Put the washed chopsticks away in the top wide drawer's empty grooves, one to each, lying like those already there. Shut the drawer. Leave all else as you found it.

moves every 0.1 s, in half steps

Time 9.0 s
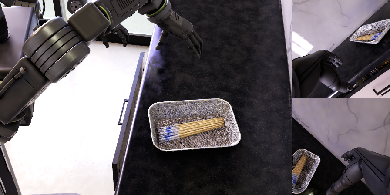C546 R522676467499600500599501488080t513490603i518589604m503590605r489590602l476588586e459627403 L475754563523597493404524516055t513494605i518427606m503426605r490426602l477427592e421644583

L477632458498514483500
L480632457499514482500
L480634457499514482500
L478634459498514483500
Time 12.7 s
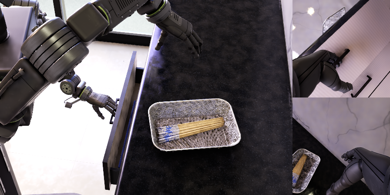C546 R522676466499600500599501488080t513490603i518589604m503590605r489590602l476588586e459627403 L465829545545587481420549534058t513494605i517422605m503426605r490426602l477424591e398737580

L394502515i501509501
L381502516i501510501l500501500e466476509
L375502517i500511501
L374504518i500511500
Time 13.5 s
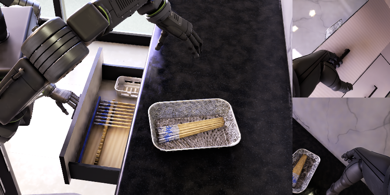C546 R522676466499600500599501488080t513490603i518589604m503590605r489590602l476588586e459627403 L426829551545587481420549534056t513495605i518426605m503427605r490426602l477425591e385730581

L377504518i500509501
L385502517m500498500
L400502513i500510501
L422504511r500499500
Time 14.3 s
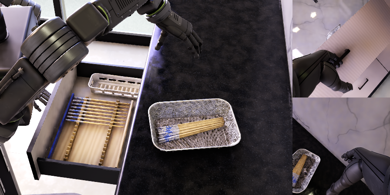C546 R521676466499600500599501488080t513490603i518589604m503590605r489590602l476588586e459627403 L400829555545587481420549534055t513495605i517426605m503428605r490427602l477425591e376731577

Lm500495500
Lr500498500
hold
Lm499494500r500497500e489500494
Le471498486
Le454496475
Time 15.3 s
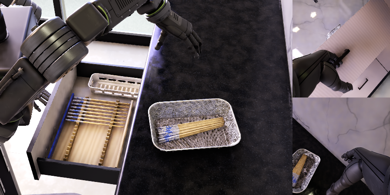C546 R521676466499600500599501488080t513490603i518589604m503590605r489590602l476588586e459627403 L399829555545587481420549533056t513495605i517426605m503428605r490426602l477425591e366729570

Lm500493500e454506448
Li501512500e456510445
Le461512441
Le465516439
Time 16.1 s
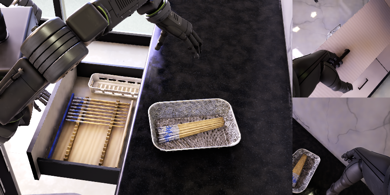C546 R521676466499600500599501488080t513490603i518589604m503590605r489590602l476588586e459627403 L400829555545587480419549533056t513495605i518426605m503427605r490426602l477425591e354733551

L506472499i501511501
L504456498m500492500r499497500
L498442503503508502500
L495434504507516508500i500505500e461442496
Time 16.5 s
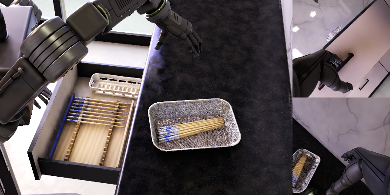C546 R521676466499600500599501488080t513490603i518589604m503590605r489590602l476588586e459627403 L400823555544588481419548534054t513495605i519432606m504426606r489425602l477425591e349728549

L494424508509528514500i500503500e456464445
L492416511516536522500i499495500r500501500e457486403
L494408518520542530500i499491499m499498499e468498399
L501400518526546535500m499502499r501502500e481498426
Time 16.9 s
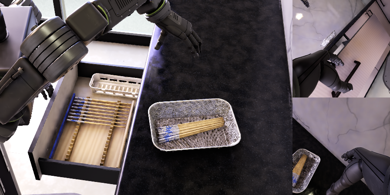C546 R521676466499600500599501488080t513490603i518589604m503590605r489590602l476588586e459627403 L399809556530593481423536553057t513495605i518431606m504420605r489425602l477425591e342723538

L525402514526544532500m500505500e490498460
L551412505521538526500i500498500m500505501e498498496
L582430497514526518500e506500535
L612448487m500502500e520512557
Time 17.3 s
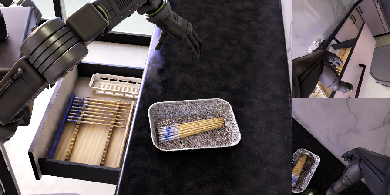C546 R521676466499600500599501488080t513490603i518589604m503590605r489590602l476588586e459627403 L405794558510599489433515573056t513495605i518427605m503425606r490426602l477425591e341722535

L632462476
L642468471500502497500
L642468464502502497500
L641470455502504497500
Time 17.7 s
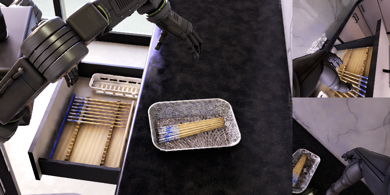C546 R521676466499600500599501488080t513490603i518589604m503590605r489590602l476588586e459627403 L428788554508599490435513575056t513495605i518427605m503426605r490426602l477425591e348728547

L636470444504508498500
L633472435507510498500
L631472428510512497500e605548576
L627472423511512498500e621544578
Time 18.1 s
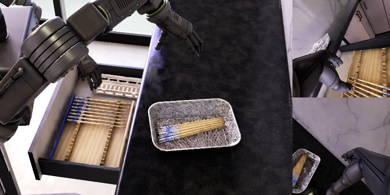C546 R522676466499600500599501488080t513490603i518589604m503590605r489590602l476588586e459627403 L451783545508600494439509579056t513495605i518427605m503426605r490426602l477425591e363738558

L627472420511514498500e639536578
L625472419511514498500e657530570
L627472417511516498500e672518564
L625472419511516498500e679516541
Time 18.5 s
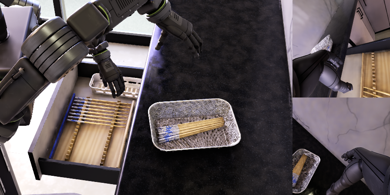C546 R522676466499600500599501488080t513490603i518589604m503590605r489590602l476588586e459627403 L473779532508600501446503584056t513495605i518427605m503426605r490426602l477425591e388743571

L625474419511514498500e682510521
L625474419510514497500e682500504
L625474419510514497500e679488491
L626474422510514497500e674480475
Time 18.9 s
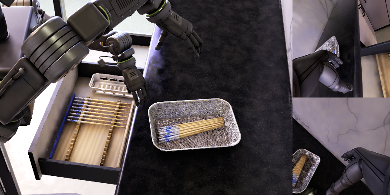C546 R522676466499600500599501488080t513490603i518589604m503590605r489590602l476588586e459627403 L495775518508599507453498588056t513495605i518427605m503426605r490426602l477425591e419744573

L626476422510514497500e666470462
L625476419510514497500e660462450
L625476419510514497500e649456437
L625476419510514497500e642448426
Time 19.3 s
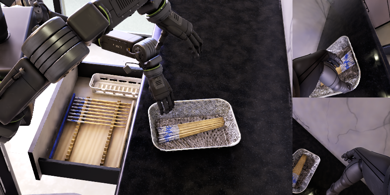C546 R522676466499600500599501488080t513490603i518589604m503590605r489590602l476588586e459627403 L516771505510599512460492591056t513495605i518427605m503426605r490426602l477425591e447738566

L612478427510514497500e620450423
L593480439510510497500
L561486458505508496500
L531492478502504497500
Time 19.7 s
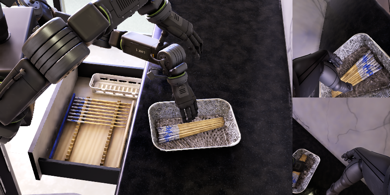C546 R522676466499600500599501488080t513490603i518589604m503590605r489590602l476588586e459627403 L534768495511598517466488593056t513495605i518427605m503426605r490426602l477425591e464731554

hold
hold
hold
hold
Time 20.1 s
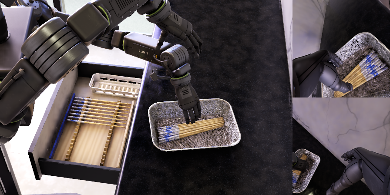C546 R521676466499600500599501488080t513490603i518589604m503590605r489590602l476588586e459627403 L535767494513598517467488594056t513495605i518427605m503426605r490426602l477425591e465731552

hold
hold
Lt500502500i499497501m500506499r500502500
Lt500507500i498492500m500522490r500516496l500506502
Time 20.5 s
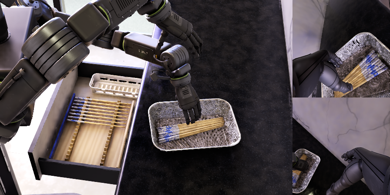C546 R522676466499600500599501488080t513490603i518589604m503590605r489590602l476588586e459627403 L535768494513598517467488594056t513495605i517425606m503430605r490427602l477425591e465731552

Lt500512499i496488499m501533474r501533482l503527498
Lt500514498i496488498m502529463r502537462l506543480
Lr501523460l505536461
Lm501505485r501508472l502516462
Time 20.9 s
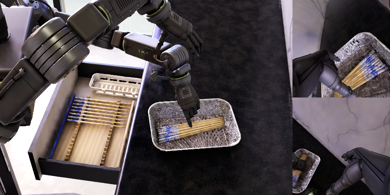C546 R522676466499600500599501488080t513490603i518589604m503590605r489590602l476588586e459627403 L535768494513598517467488594060t513509603i513411604m505463568r491466562l483469564e465731552

Lm500502494r500501492l499500479
Lm500500495r500500498l500499494
Lt500492501i500503501r500500498l500499497
L498502499t500489498i499508501m500500498
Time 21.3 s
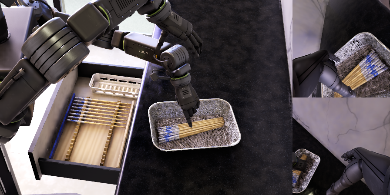C546 R522676466499600500599501488080t513490603i518589604m503590605r489590602l476588586e459627403 L535768494513598517467488594057t513507604i513413604m505463562r491466557l482468551e465731552

L500504497t500485492i500511496
L499510494t500487487i500512491
L499512494t500489489i500512487
L500514493t500489493i500510490
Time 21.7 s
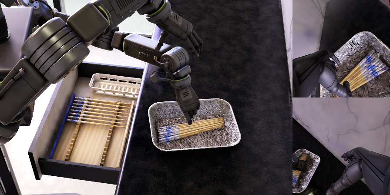C546 R522676466499600500599501488080t513490603i518589604m503590605r489590602l476588586e459627403 L535769493513598517467488594031t513490592i513430595m505464562r491466556l482467550e465731552

L500514493t501490498i501510495
L500516493t501489499i501510498
L499516494t501490500i501511500
L499514494500502500500i501511500
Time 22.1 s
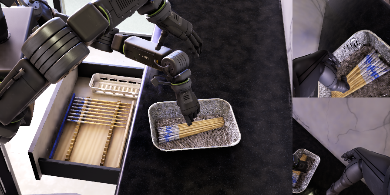C546 R522676466499600500599501488080t513490603i518589604m503590605r489590602l476588586e459627403 L536772492513598517467488594012t514478591i514442592m505464562r491466556l482467550e465732550

L501514496i501505500
L502514494t501497500i501504500
L500516493t500504499i501504499
L500514493t501495496i502512495m500500498r500500498l501500498
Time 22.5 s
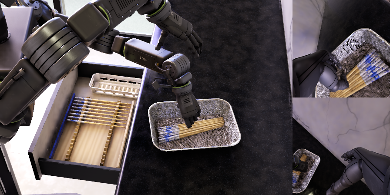C546 R522676466499600500599501488080t513490603i518589604m503590605r489590602l476588586e459627403 L536775491512598517468488594008t514476590i515448591m505464562r491466556l482467550e465733549

L500514493t500499500i500501500m500499500r500500499l501500500
L502514494m500500501r500500501
L500516493t500499500i500499501m500500501r500500501l500500501
L499516494t500500501i499498501
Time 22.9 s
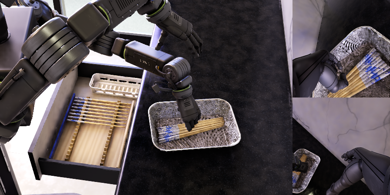C546 R522676466499600500599501488080t513490603i518589604m503590605r489590602l476588586e459627403 L537778490512598517468488594003t515473590i516450591m505464562r492466556l482467550e465734548

L499514494
L500514493
L500514493
L502514494i500499500
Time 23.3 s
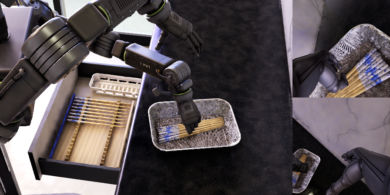C546 R522676466499600500599501488080t513490603i518589604m503590605r489590602l476588586e459627403 L537781489512598517468488594005t515473591i515449592m505464562r492466556l482467550e465735546

L501514496
L502514494500502500500
L500516493
L500514493
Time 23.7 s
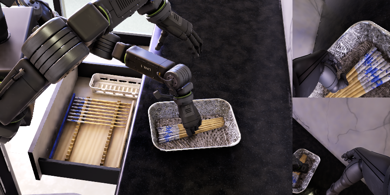C546 R522676466499600500599501488080t513490603i518589604m503590605r489590602l476588586e459627403 L538783488512598517468488594005t515473591i515448592m505464562r492466556l482467550e465735544

L499514494
L499512494
L498508496
L500504497
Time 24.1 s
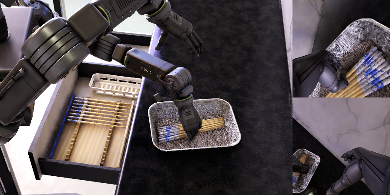C546 R522676466499600500599501488080t513490603i518589604m503590605r489590602l476588586e459627403 L538786487512598517468488594005t515473591i515448592m505464562r492466556l482467550e465736543

hold
hold
hold
L503510490498502499500t500503500i500497500
L507522480t499509500i499491500
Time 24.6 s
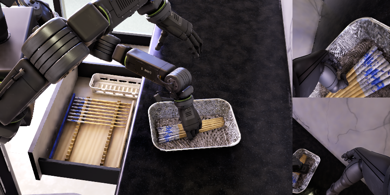C546 R522676466499600500599501488080t513490603i518589604m503590605r489590602l476588586e459627403 L538786487513598517469488594006t515474591i515448592m505464562r492466556l482467550e465736542

L507526480t499511501i499490500
L504520488
L501514496t499504499
L497512500t500501499
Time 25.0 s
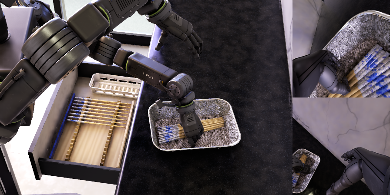C546 R522676466499600500599501488080t513490603i518589604m503590605r489590602l476588586e459627403 L540790484513598516469489594021t514484592i514438592m505464562r492466556l482467550e466736539

L496510502
L497508500
hold
Li499499500
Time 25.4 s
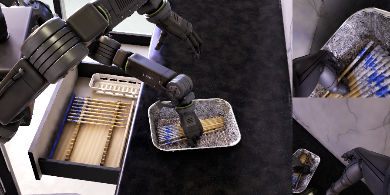C546 R521676466499600500599501488080t513490603i518589604m503590605r489590602l476588586e459627403 L540791485513598516469489594020t513483590i514438591m505464562r492466556l482467550e466737538

hold
hold
Lt501502502
Lt501499502i500501501
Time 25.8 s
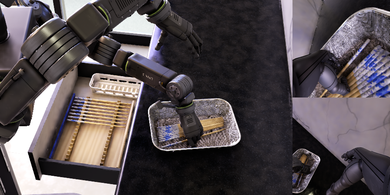C546 R521676466499600500599501488080t513490603i518589604m503590605r489590602l476588586e459627403 L540791485513598516469489594020t513483589i514438591m505464562r492466556l482467550e466737538

L498506499t502493501i501507501
L498504496t501493501i500504501
L498506493t500498500i500502499m500500499r500500499l500500499
L496506492t501498500i501503499m500500497r500500497l500500498
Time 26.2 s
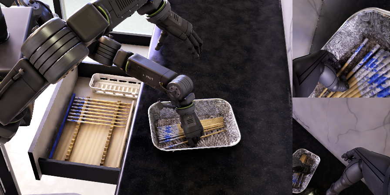C546 R521676466499600500599501488080t513490603i518589604m503590605r489590602l476588586e459627403 L540791484513598516469489594012t513477589i514443591m505464562r492466556l482467550e466737538

L496506492l501500498
L496504492502500501500t501498500m500500497l501500498
L496504492504500505500t501498501i500503500m500500497r500500498l501500498
L497502490503500510500t501497501i500503500r500500498
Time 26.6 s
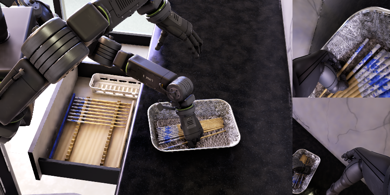C546 R521676466499600500599501488080t513490603i518589604m503590605r489590602l476588586e459627403 L540791483512598516469488594008t514475589i515446590m505464558r492467553l483467547e467736537

L498500493490500513500t501497500m500500497r500500498l500500498
L498500496477498518500t501497500i500502500r500500498l500500498
L498498499476498515500t501498500i500502500m500500498r500500498
L498498499t500498500m500499498r500499498l500499498
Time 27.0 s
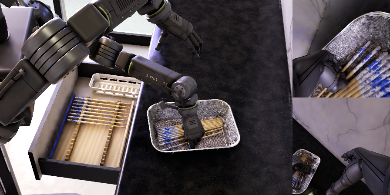C546 R522676466499600500599501488080t513490603i518589604m503590605r489590602l476588586e459627403 L539791481503600508470494595002t514471589i515449590m505464555r492467550l482467545e468736534

Li500502500
Lt500502502i500498502m500500506r500500505l500500504
Lt500504503m500500507l500501505
hold
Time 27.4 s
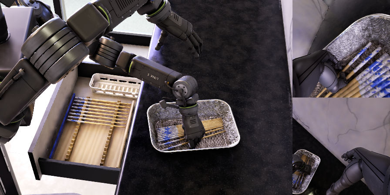C546 R521676466499600500599501488080t513490603i518589604m503590605r489590602l476588586e459627403 L539791481502600506470495595003t514471590i515449592m505463559r492467553l482467547e468736534

L497500500t500504502m500500502r500500503l500500502
Lm500500502l500500502
L497502498500496503500
L496504492502486507500
